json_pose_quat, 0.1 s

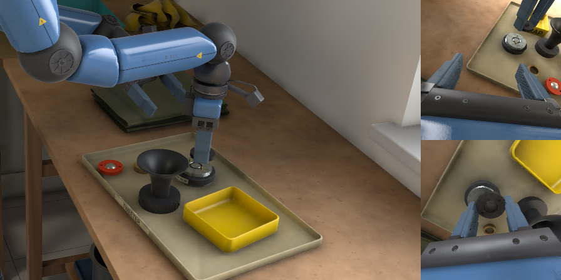R 535 -141 83, 0 0 -100, -49 -87 0, 48. L 539 56 93, 39 -80 -46, -90 -44 0, 94. Base. Camera -31 -1185 736, 43 77 -47, 90 -43 11
{"right": {"position": [0.535, -0.141, 0.083], "rotation": [0.002, -0.967, 0.255, -0.001], "gripper": 0.048}, "left": {"position": [0.539, 0.056, 0.093], "rotation": [0.277, 0.723, -0.453, 0.441], "gripper": 0.094}, "base": [0.000, 0.000, 0.000]}

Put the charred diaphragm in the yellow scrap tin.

{"right": {"position": [0.533, -0.174, 0.086], "rotation": [0.002, -0.911, 0.413, -0.001], "gripper": 0.045}}
